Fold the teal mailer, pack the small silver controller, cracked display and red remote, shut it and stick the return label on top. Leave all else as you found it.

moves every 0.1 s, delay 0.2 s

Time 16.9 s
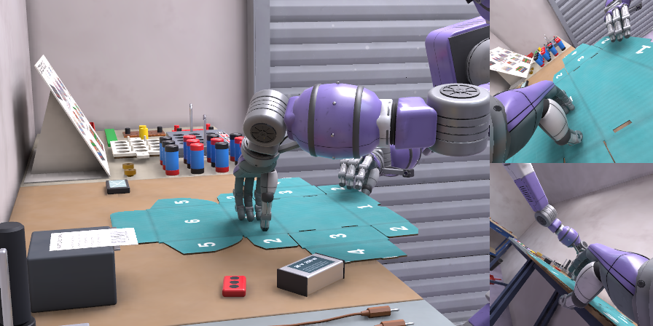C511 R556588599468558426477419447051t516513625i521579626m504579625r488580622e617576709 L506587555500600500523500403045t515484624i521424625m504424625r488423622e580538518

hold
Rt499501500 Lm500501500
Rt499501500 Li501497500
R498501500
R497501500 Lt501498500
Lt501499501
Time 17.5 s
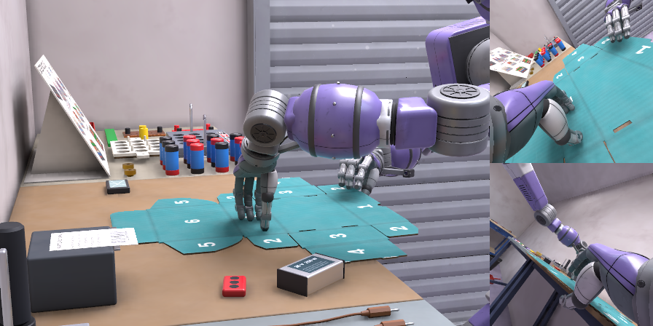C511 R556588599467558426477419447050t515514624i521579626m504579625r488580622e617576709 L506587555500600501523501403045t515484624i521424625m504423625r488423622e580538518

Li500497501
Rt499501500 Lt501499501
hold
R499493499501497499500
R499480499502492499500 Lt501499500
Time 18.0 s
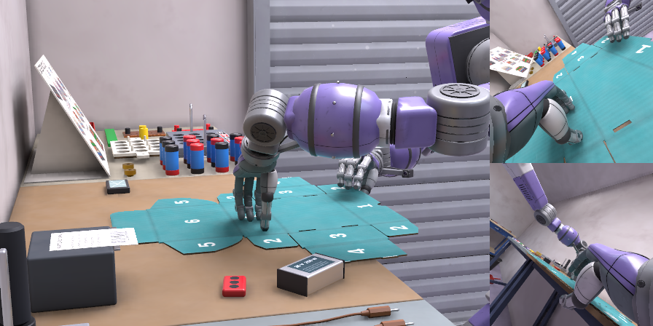C511 R555588599467558426477419447050t515514624i521579626m504579625r488580622e617576709 L506587555500600500523500403045t515483625i521424625m504423625r488423622e580538518

R497468498504486499500 Li501496500
R495461496507482498500e450457511
R492458495509482498500t499502501e453462502
R488458494510485498500e460474494
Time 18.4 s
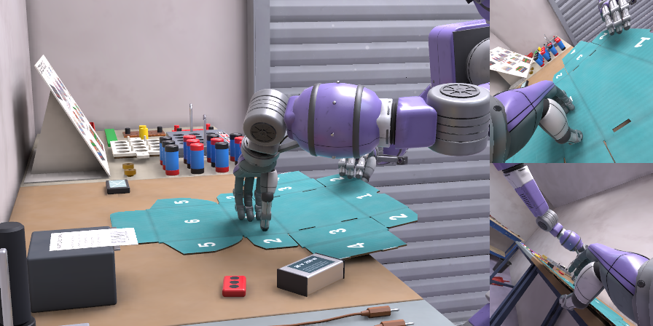C511 R556580599477561424482421442050t515514624i521579626m504579625r488580622e606566713 L506586555500600500523500403045t515483625i521424626m504423625r488423622e580538518

R484458493511488498500e462487485
R478458491512491499500t499502500 Lt501500499
R472458490511494499500
R465459488511497499500
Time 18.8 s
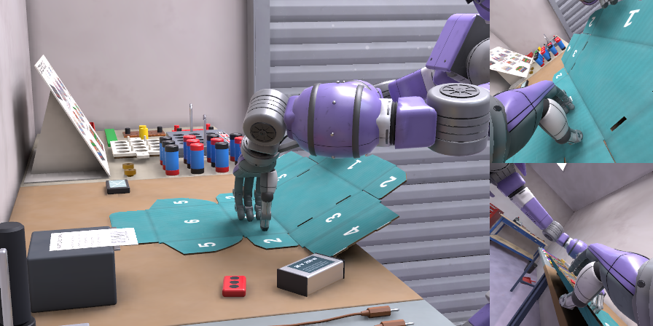C511 R551560596496574433496432426050t515515625i521579626m504579625r488580622e583553708 L506587555500600500523500403045t515483625i521423625m504423625r488423622e579538518

R461462487511499500500t499501499 Li500497501
R464470489509500500500
R473480492506500500500t499500499
R498499500501500501500 Lt501500501
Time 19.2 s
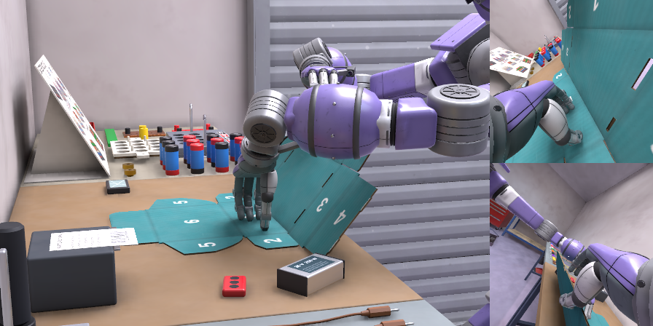C511 R538545592500583444499444417049t515515625i521579626m504579625r488580622e569549697 L506587555500600501523501403045t515483624i521423625m504423625r488423622e580538518

R524518507495500501500
R537531512491501500500e537516536 Lt500500501
R538538513489501500500t499499500e544515537 Li500498500
R534543512488502501500e546514533
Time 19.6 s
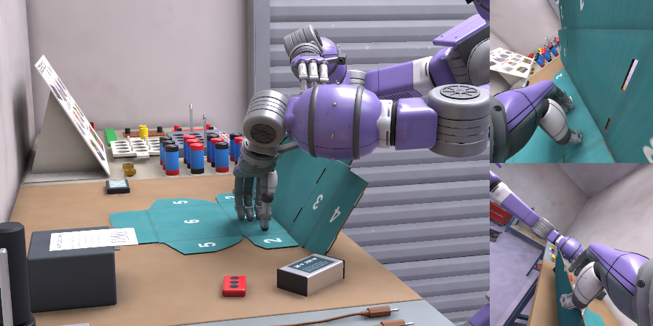C511 R539546592499583444499444417049t515515624i521579626m504579625r488580622e572550700 L506587555500600501523501403045t515483624i521423626m504423625r488423622e580538518

R528546510489505501500
R520546507491508500500
R512545505493510500500t500499501
R508543504494512500500
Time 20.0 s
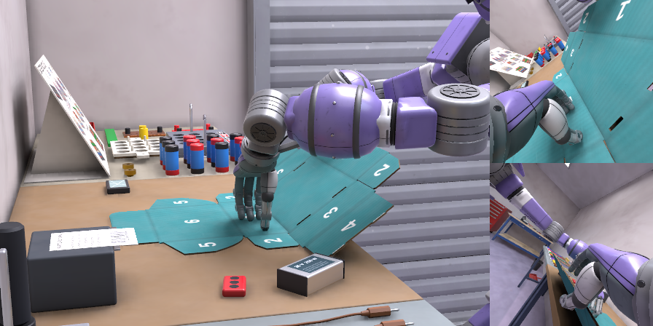C511 R552564597494573432495431427050t514515624i521579626m504579625r488580622e591556712 L506587555500600500523500403045t515483624i521423625m504423625r488423622e580538518

R505537503496512500500
R502523502499507500500
R500508500500502500500
hold
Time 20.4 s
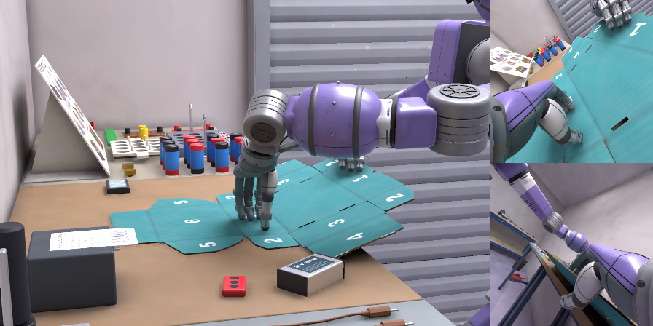C511 R555581598482567428483426435051t514514625i521579626m504579625r488580622e602564713 L506587555500600500523500403045t515483624i521423625m504423625r488423622e580538518

hold
L508491504
R499500500 L518477511e511490478
L532478521i500501500e518492470
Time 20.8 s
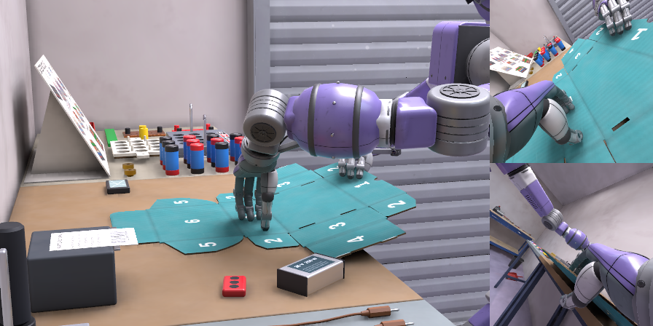C511 R555581598481567428483426435051t514514625i521579626m504579625r488580622e602564713 L506586555500600500523500403045t515483625i521423625m504423625r488423622e580538517

L544495526e522500469
L540513521i500502500
L526525512
L512524505
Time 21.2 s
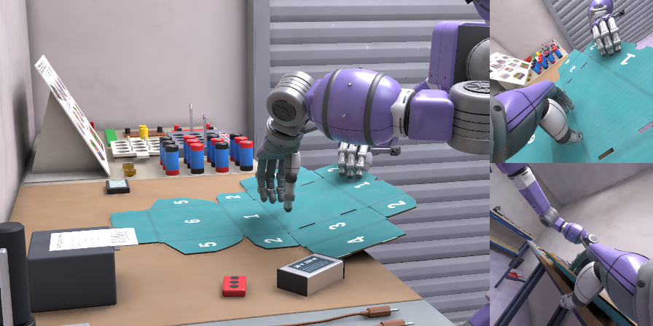C511 R555581598482567428483426435051t514514625i521579626m504579625r488580622e602564713 L519580563500600499523499403046t515483625i521422625m504423625r488423622e587536507

L506521502
Rt500502499 L503517500
Rt499503499 Li501498500
Rt499504499 Lt504499500
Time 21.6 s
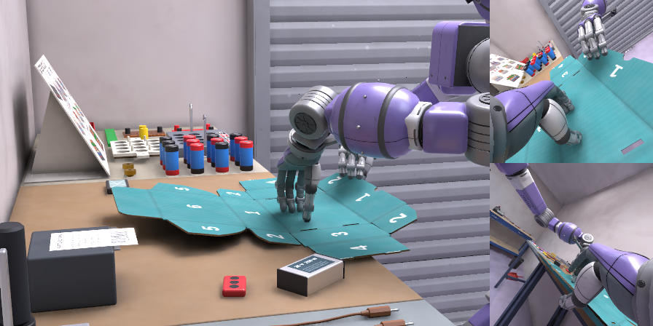C511 R555581598481567428483426435053t516512625i521579626m504579625r488580622e603564713 L525587567499600500523500403045t512484624i520425625m504423625r488423622e590539503

Rt499504500
R498499500t498504500 Lt505499500i502498501
R496491496504497499500 Li502497501
R493483492508494498500e465470501
R488479491510494498500t498504500e466477495 Lt505498501
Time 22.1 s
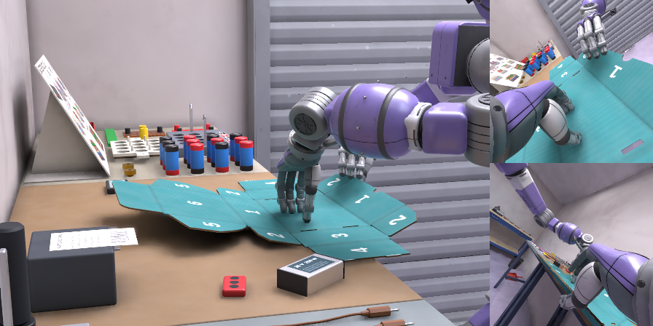C511 R555581598482567428483426435051t516513624i521579626m504579625r488580622e599561713 L525587567499600500523500403045t513484624i521424625m504423625r488423622e590540503

R481479492510495498500e471491489 Lt506498501
R474482492509495499500e473501484 Li501496501
R470488491507492499500t498504500e472508477
R469496491505491499500
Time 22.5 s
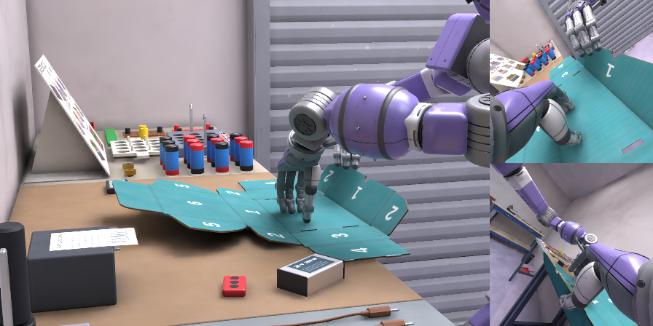C511 R549573594489577437487436424051t516514624i521579626m504579625r488580622e586556708 L525587567499600500523500403045t513483624i521424625m504423625r488423622e590540503

R468502492503494500500t495505500 Lt507499500
R469507492501497501500
R474513494500501501500t492505499 Li501496501
R479519495500503501500
